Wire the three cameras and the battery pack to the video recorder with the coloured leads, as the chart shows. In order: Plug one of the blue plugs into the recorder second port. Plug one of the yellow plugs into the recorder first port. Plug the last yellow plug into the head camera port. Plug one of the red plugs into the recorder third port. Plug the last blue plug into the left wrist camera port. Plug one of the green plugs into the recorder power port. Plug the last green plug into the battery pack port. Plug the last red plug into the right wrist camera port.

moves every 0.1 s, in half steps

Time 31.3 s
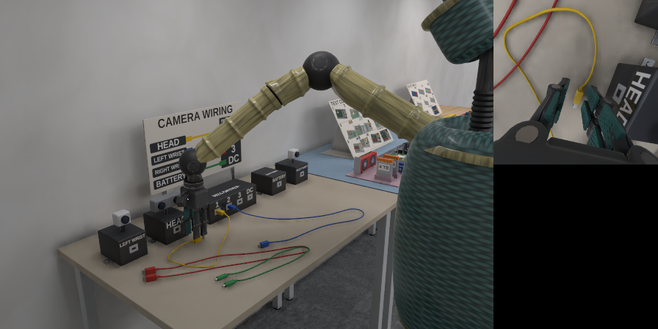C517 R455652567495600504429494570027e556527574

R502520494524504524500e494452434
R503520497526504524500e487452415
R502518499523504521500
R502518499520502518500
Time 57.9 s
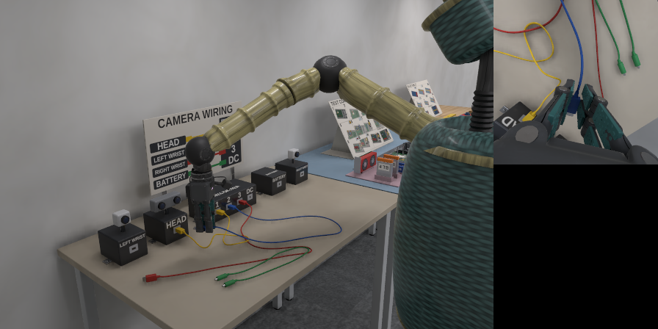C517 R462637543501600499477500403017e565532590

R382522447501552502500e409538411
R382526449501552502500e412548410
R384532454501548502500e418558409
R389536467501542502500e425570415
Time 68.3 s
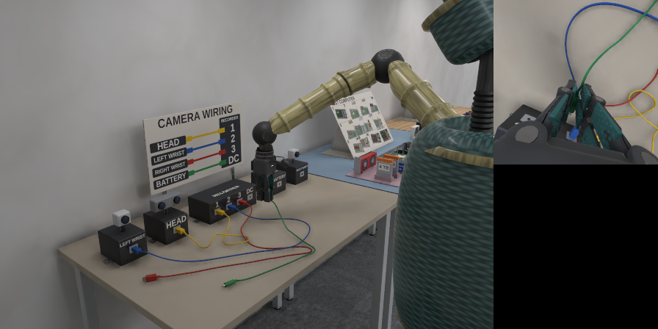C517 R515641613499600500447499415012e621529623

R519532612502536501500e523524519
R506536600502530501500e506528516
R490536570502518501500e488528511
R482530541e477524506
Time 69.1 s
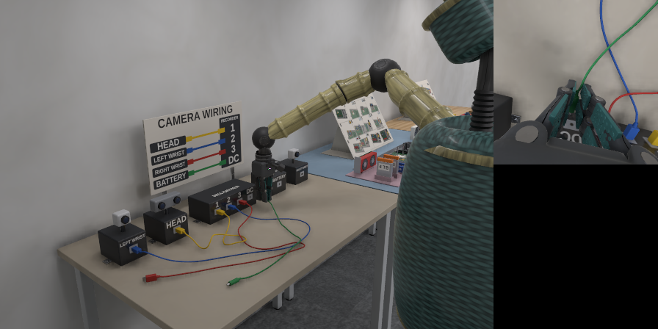C517 R514650634499600501432500427012e621538627

R498500499
hold
hold
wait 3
R499500498
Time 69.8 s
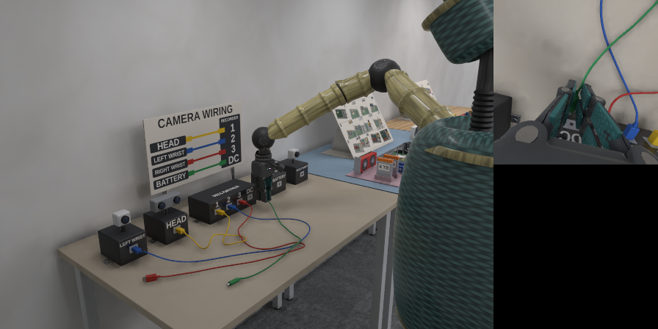C517 R514651634499600501432500426012e620538627

hold
hold
hold
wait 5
R487500500
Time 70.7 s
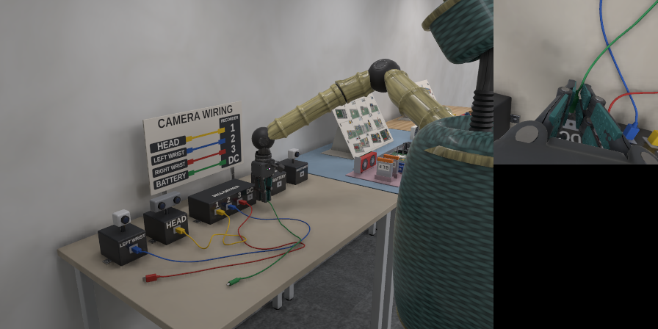C517 R513651634499600501432500426012e620538627

R476502503
R474504505
R481502507
R487500509500500500500
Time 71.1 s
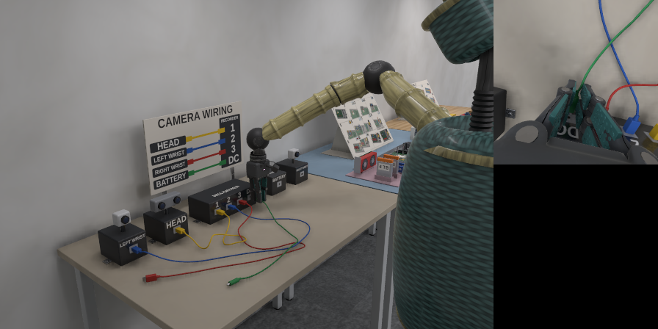C517 R508651636499600501432500426012e616539626

R489498509
R487500509
R486500511
R486500513
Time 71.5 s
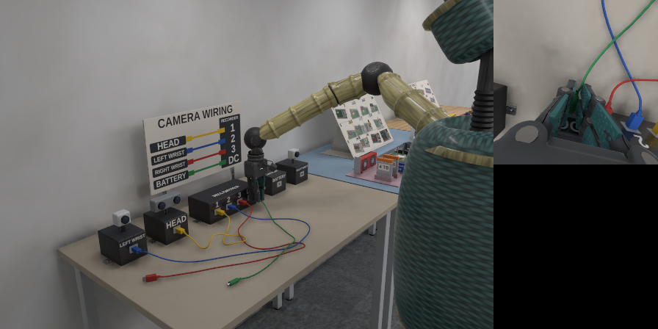C517 R507651637500600500432500427012e613540626

R486500513
R486500511
hold
hold
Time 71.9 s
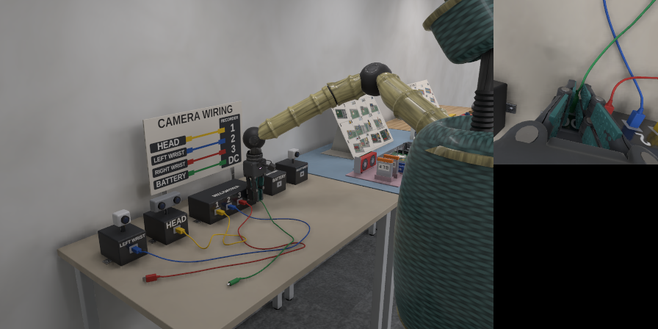C517 R506651638500600500432500427012e612541626

R498498501
R501498498e512500503
R503498497
hold
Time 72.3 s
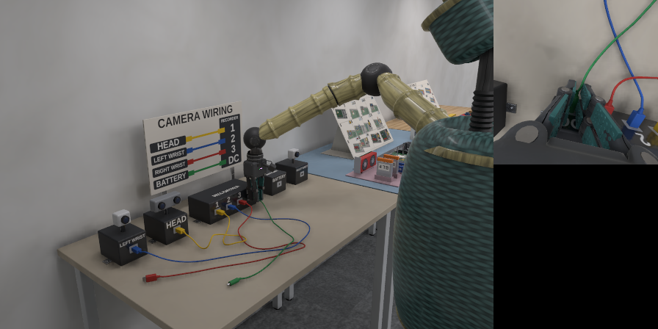C517 R506651638499600501432500426012e613541626

hold
R499498496500500500514
hold
hold
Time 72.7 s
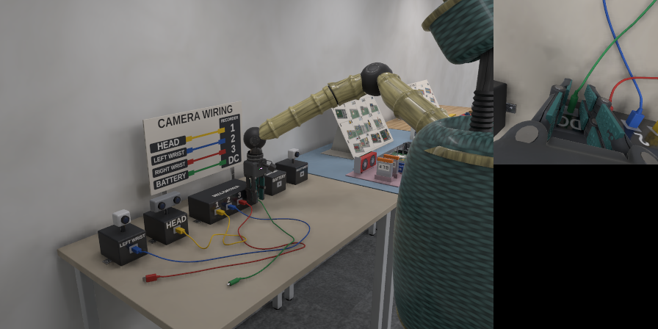C517 R506651638499600501432500427026e613541626

hold
R502492499
R506478495
R508466481500496500500
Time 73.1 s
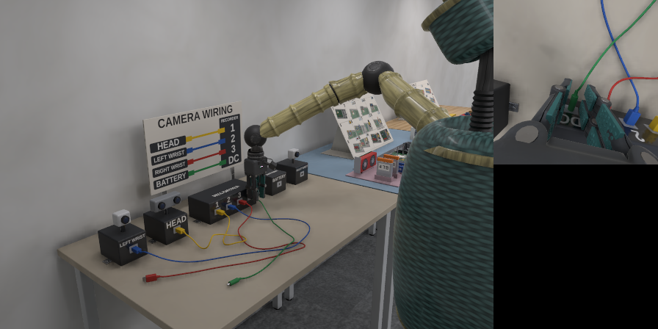C517 R507648637499600501432500426026e614539626

R512460460500490500500
R506464429500482500500e511472491
R496478399500470500500e495478488
R487490382501460498500e478482483
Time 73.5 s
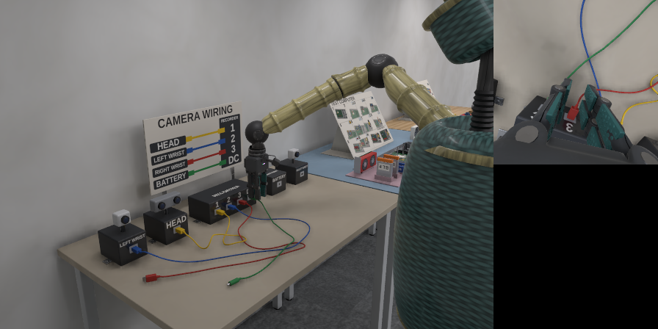C517 R507642620499600501446500416026e616533624

R482498376501458498500e466488482
R480500375498458499500e460490480
R482500376498458499500e457490477
R482500376498458499510e453492476
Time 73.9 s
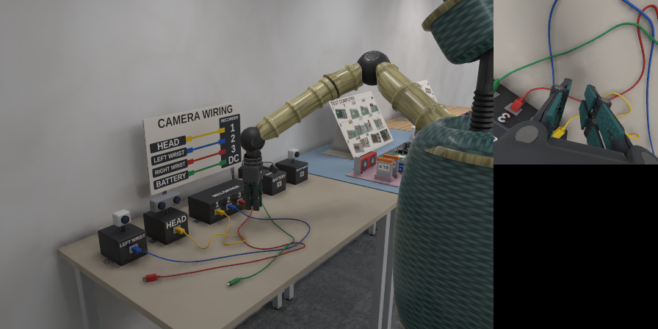C517 R502642593499600501476501403026e608530619

R480500375498458499500e450494473
R480500375498458499500e448496472
R483500374498458499500e443498469
R482500378500458500500e440498464
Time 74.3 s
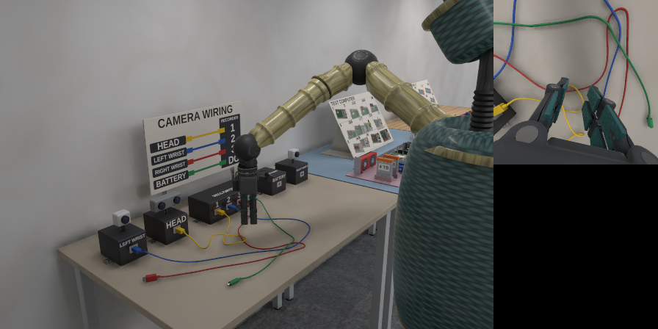C517 R498642566500600500507500400036e596529613

R482500378500458500500e438500461
R482500376498458499500e437502459
R482500376498456499500e434504454
R480500375498456499500e433508451
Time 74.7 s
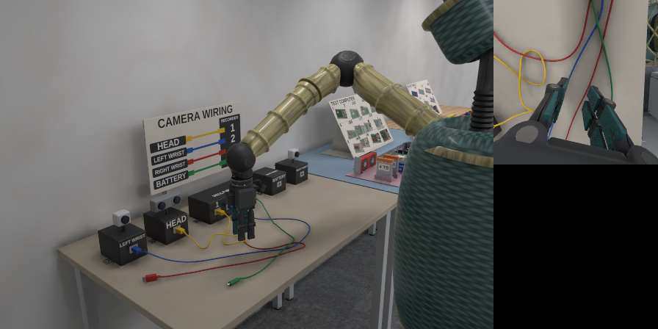C517 R493642540500600500539500408036e581529603

R480500375499458502500e434508447
R482506378499460502500e433512445
R486518385498462499500e433520445
R488528413498470499500e444524456
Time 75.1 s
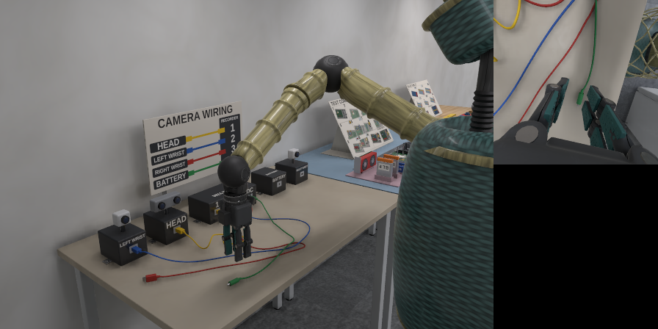C517 R490644517500600501561500421036e566531591

R491536452498484501500e463524477
R497532482498494501500e481520492
R501518498e494512500
R500506500500500500500
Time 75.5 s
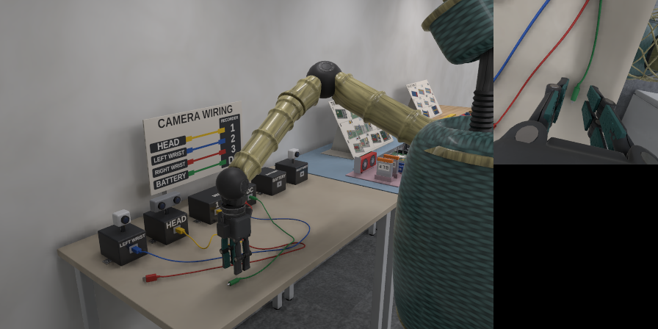C517 R488650511500600500567500426036e561535587

hold
hold
hold
hold
hold
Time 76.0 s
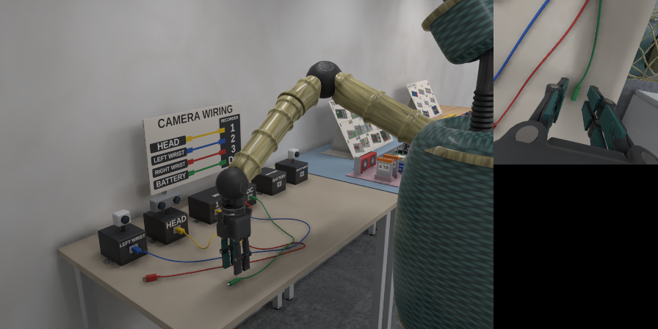C517 R488650511500600500567500426036e560535587

R502514499500502500487
R502530499500504500500
R502538499500504500500
R501536498500504500500e488520499
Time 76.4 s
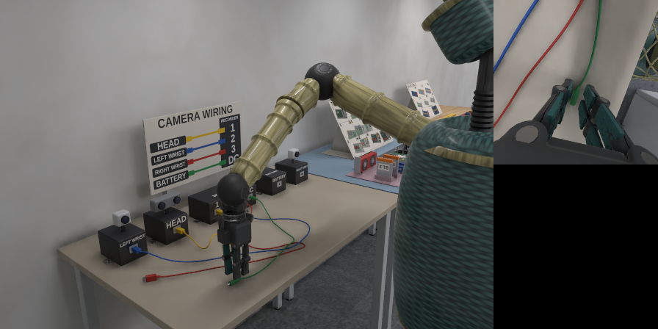C517 R489655511500600500566500425023e559537586

R501530498e491518502
R500520500e494512500
R500508500e498504499
hold
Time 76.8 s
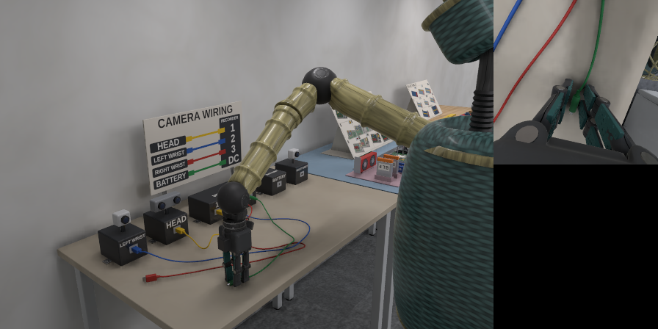C517 R489660510500600500565500424023e557540586

R502500501500500500477
R500500500
hold
hold
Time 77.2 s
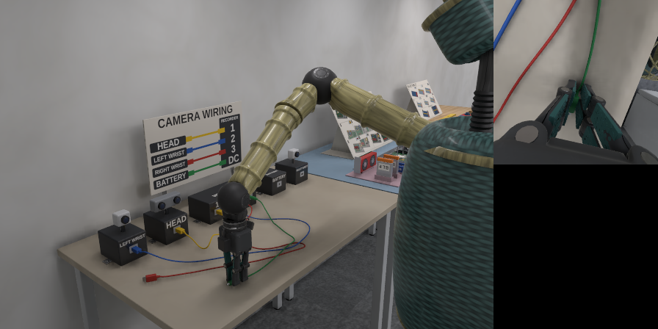C517 R489660510500600500565499424012e557540586

hold
hold
R505470510502502501500
R511440526502508501500e536464521
R523428557499516502500e564458546
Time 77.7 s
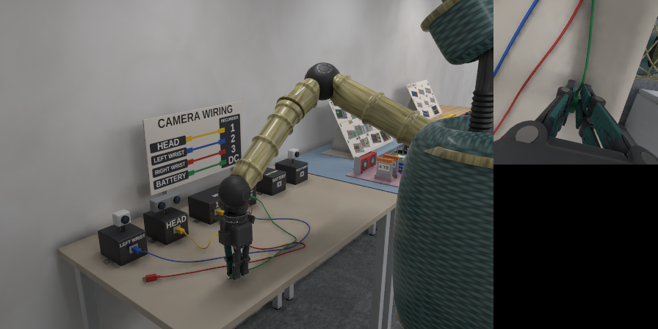C517 R490654513500600501563501422012e561536588

R535436587498522499500e581458559
R541444608498528499500e594460565
R546450614501532498500e598466564
R547458616501532498500e599474560
